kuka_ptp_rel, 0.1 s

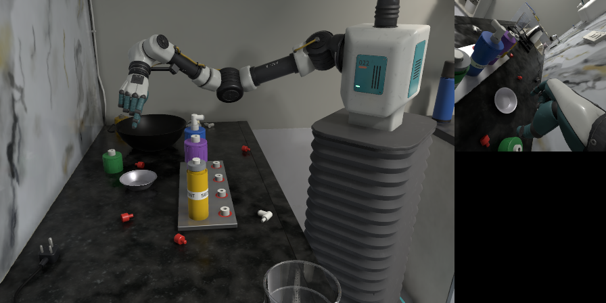R joints 44 55 78 81 -87 -53, 540 -506 172, 26 -2 -97, 67 73 16, 51, tips 15 2 124, 15 92 125, 6 44 74, -10 40 66, -21 39 60. Torso joints 323. Base. Camera 1182 375 503, -71 -59 -37, -64 77 0

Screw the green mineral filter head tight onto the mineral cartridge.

PTP_REL {A1 1.35, A2 -1.60, A3 -1.86, A4 -5.44, A5 -0.08, A6 5.23}
